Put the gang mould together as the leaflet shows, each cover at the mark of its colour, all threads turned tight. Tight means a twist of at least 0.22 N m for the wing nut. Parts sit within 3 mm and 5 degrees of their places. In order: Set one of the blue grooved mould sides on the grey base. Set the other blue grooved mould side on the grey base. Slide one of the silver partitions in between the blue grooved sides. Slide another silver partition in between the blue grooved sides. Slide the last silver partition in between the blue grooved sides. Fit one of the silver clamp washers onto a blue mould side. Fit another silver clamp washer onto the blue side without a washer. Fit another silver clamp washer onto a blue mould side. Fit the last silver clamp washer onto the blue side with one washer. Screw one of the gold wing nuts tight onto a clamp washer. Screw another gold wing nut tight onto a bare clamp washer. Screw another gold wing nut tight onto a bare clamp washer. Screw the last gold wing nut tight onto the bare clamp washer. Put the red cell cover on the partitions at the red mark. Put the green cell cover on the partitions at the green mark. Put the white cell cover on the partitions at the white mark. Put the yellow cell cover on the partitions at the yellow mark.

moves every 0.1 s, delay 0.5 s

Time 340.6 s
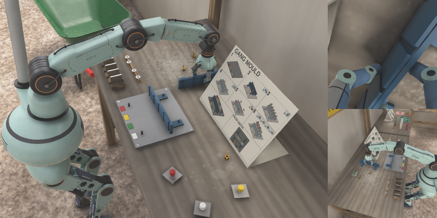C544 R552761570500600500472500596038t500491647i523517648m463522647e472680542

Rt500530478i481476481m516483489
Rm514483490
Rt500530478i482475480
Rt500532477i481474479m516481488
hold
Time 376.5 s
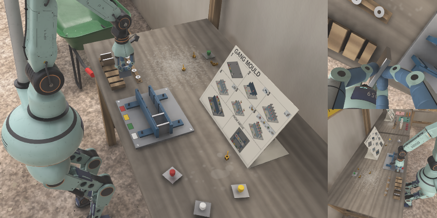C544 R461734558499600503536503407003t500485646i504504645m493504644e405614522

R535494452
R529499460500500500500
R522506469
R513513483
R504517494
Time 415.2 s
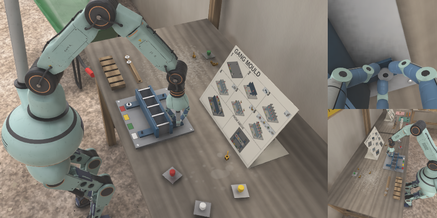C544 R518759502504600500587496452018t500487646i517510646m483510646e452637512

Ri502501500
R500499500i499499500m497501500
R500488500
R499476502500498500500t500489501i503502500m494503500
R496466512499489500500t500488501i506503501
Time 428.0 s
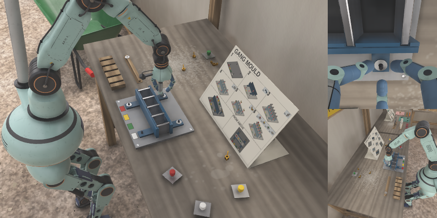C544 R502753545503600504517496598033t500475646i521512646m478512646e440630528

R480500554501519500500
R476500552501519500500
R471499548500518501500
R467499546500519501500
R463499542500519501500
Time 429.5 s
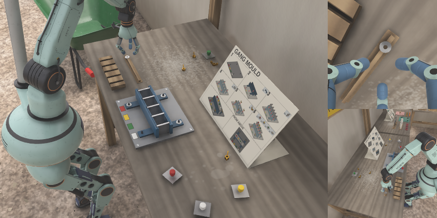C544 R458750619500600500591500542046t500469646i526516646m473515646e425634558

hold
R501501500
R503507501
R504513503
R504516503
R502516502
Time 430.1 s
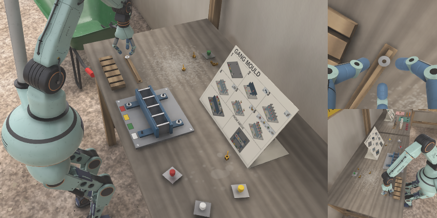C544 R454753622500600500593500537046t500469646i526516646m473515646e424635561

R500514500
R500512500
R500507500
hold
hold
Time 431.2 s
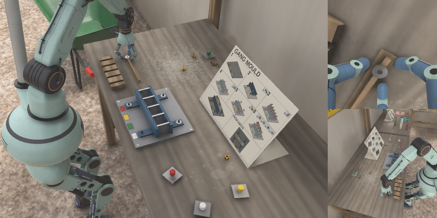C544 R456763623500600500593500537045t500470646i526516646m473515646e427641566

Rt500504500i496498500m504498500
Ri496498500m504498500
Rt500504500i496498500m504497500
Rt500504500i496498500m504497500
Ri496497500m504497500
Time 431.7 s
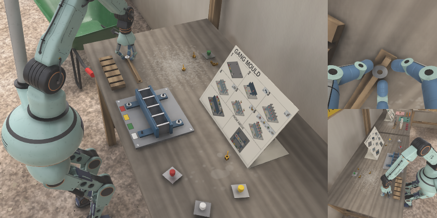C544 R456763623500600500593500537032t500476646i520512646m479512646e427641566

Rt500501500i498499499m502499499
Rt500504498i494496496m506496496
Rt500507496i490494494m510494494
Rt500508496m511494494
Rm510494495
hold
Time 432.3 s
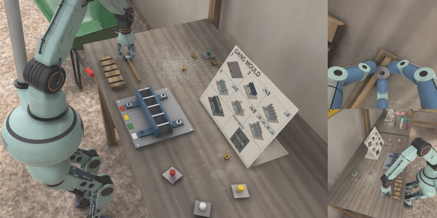C544 R456763623500600500593500537021t500481647i516509647m484509647e427640566

hold
R500489499
R500478496
R499478480
R499484462
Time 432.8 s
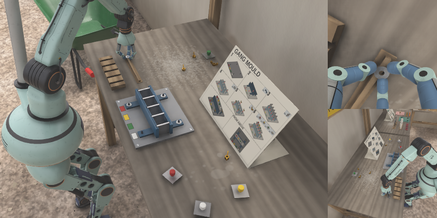C544 R456763623500600500593500537019t500481646i515508646m485509646e427641566

R499490449
R498495441
R498497439
R498497439
R499497439
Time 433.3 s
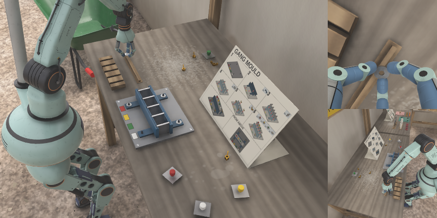C544 R456755617500600500593500537019t500481646i515508646m485509646e425635561

R501497438
R504497439
R506498440499501500500
R509498439
R511497440
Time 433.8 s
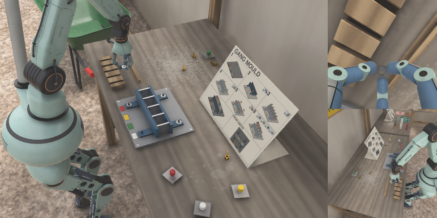C544 R455752584500600501593500537019t500481646i515508646m485509646e420623542

R514497441498500501500
R517498442m509493496
R520498442
R522497442
R524497442499501500500
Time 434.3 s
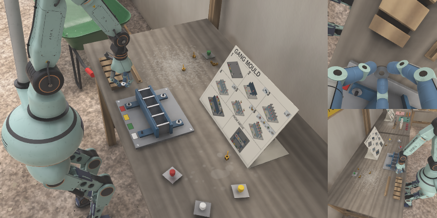C544 R458751550500600501593499537019t500481646i515508646m485509646e414617527

R525497444
R526498443
R525499446
R521504453
R515511466
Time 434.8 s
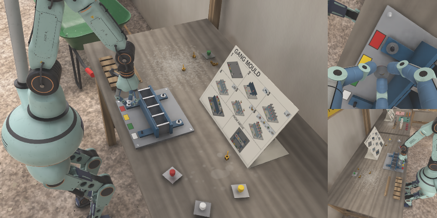C544 R467749518499600501593500537019t500481646i514509646m485508646e415616519

R509517482i492493496m510495495
R504519494
R502511500
R500504501
hold
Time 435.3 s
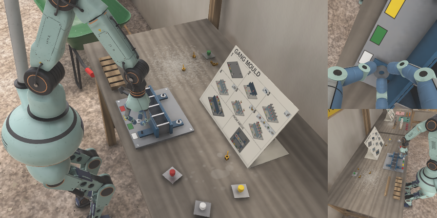C544 R479750490499600500593501536019t500481646i514509646m485508646e426620511

hold
R501501498500500499500t500505498i494497497m505495497
R502503497500500498500
R502504498
R501504500
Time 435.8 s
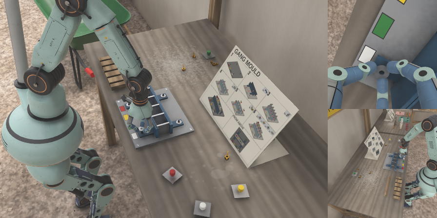C544 R480756487499600500593501536019t500481646i515507646m486509646e433624508

R500504500
R499503500
hold
hold
hold
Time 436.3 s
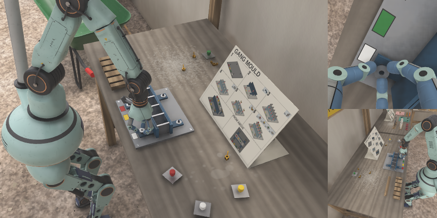C544 R481757486501600499593499536020t500481646i515508646m485508646e433624507

R500501500
R500502500t500504498i496498498m505497497
R500502500t500501499i499499499m502499499
R500502500t500499500i501500500m499501500
Rt500497500i503501500m497502500
Rt500497500i503502500
Rm498501500
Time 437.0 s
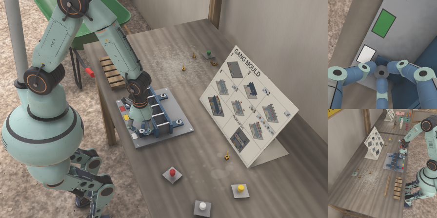C544 R481758486501600499593499536020t500481646i515508646m485508646e434625507

Rt500501500i501501500
R500498500t500501500m499500500
R500489500
R501477500t500499500i502501500m498501500
R503464499500499499500
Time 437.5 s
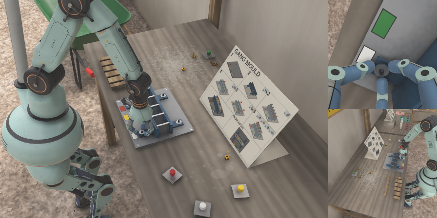C544 R481759486501600499593499536025t500478646i517509646m483510646e435625507

R509456497500495499500t500495500i505503500m495503500
R525464491500487499500m496503500
R542479486499479499500
R553494482499474499500
R556504481499472498500
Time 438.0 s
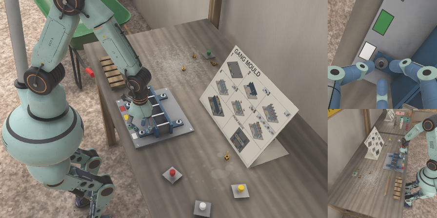C544 R481752486501600499593499536028t500478646i519510646m481510646e431623508

R556509481499472497500
R555511481498472497500
R555511481498472497500
R557512481498472497500
R556512481498472497500
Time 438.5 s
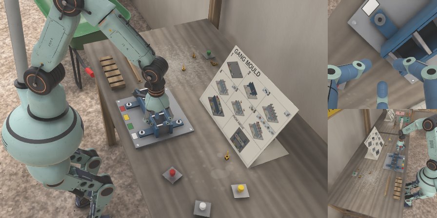C544 R501739479504600499576498565038t500473646i524513646m477513646e431623507

R555512482497472496500
R556512482497472496500
R555512482497473497500
R548511483497476497500
R539510487498481497500
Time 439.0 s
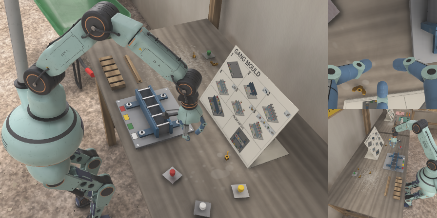C544 R531744469508600500531498595038t500473646i524513646m476514646e452639498

R525511492499488497500
R512513497499494498500
R504509499
hold
hold
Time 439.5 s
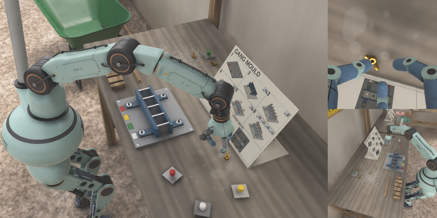C544 R559750459512599500482503598038t500473646i524513646m476514646e470667488

hold
R500511499
R500521499t500505500i495498500m505497500
R501524499t500511500i490495500m510494500
R502519500
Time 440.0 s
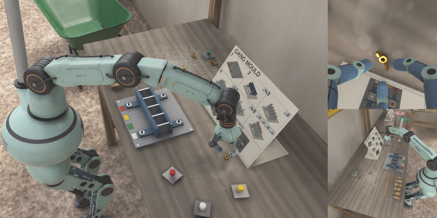C544 R564754457514599499474504597038t500473646i524513646m476514646e474679486

R502511500t500502499i496498498m505497498
Rt500503500i497498500m503499500
Rt500503499i496498499m505497498
Rt500509497i490494496m511494495
Rt500511494i485491491m515492491
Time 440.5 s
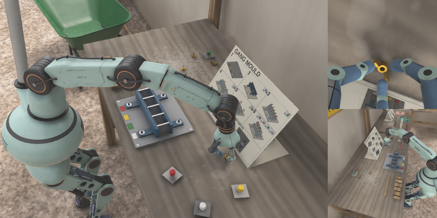C544 R564762457514599500474504597024t500480646i518510646m482510647e474682485

Rt500510495
R500501500i486492492m511494494
Rt500508496m511495494
R500501500
R500502500
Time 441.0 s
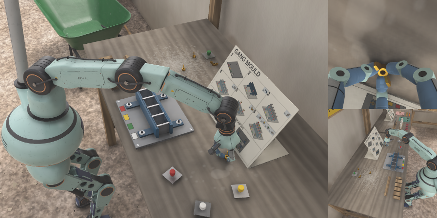C544 R564764457514599499474504597012t500486645i513508646m489506645e475685485

hold
hold
R499492500500502500500
R494483502501506501500
R480481507503520502500
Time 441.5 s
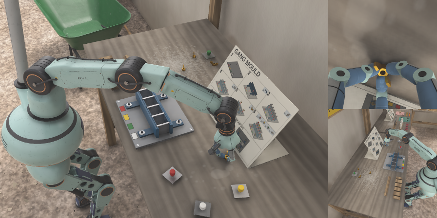C544 R564764457514599499474504597011t500486644i513507645m489505644e475685485

R464484513504536502500
R453484517504546503500
R446483519505553504500
R444483519505556505500
R444483519504556505500
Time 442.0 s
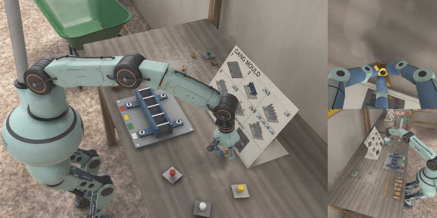C544 R562760458513599500483503598011t500486644i513507645m489505644e474681485

R445484519502555505500
R444483519501556505500
R444483519501556505500
R446484519500555504500
R445484519499556504500
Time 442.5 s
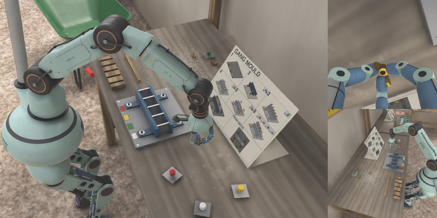C544 R535751467507600499569496572011t500486644i513507645m489505644e460650494

R446484519498555505500
R448490518497553504500
R454500515497547504500
R469519510498532503500
R486535505499516502500
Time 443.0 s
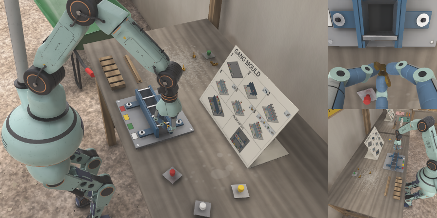C544 R505742478499600498597500474011t500486644i513507645m489505644e441629504

R496535502500506501500i487491492m512496494
R499525500
R499512500
hold
hold
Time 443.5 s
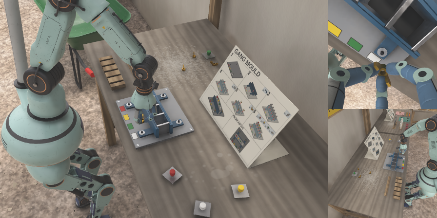C544 R481744486492600498548502412011t500486644i513507645m489505644e427621510

R501500500
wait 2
R499501500500500498500
R499503499501500497500
R499503499501500496500
R499503499501500496500
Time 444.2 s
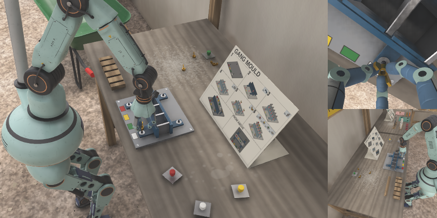C544 R481753486491600498546502411011t500486644i513507645m490505644e434624508

R498503499501500496500
R498504499501500496500
R499506499
R500507500500504499500
R500505501500523500500
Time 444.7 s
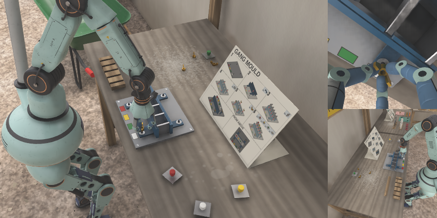C544 R481754486496600499546501411011t500486644i513507645m490505644e433624508

R500502501500544500500
R500501502500553500500
R501501502499555500500i485492491m510495494
R501501502499555500500
R501501501500551500500
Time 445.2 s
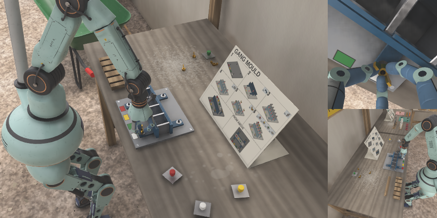C544 R480757486500600500539500408011t500486644i513507645m490506644e433624507

R501501501500531500500
R501501501500511500500
hold
R500501500
R500500500t500505498i489494494m507496496
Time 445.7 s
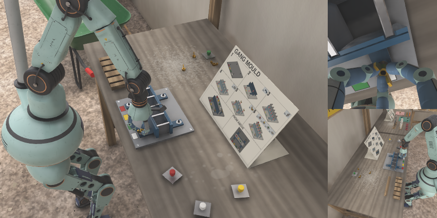C544 R480757487500600499444500417011t500487644i513507645m490506644e433624507

R501498499t500502499i496498498m503499499
R501495498t500499500i501501500m499501500
R501494497t500497500i503502500m498502500
R501495497t500496500i504502500m496503500
R500496498t500486500i511506501m486509501
R500497498t500484500i510506501m484510501
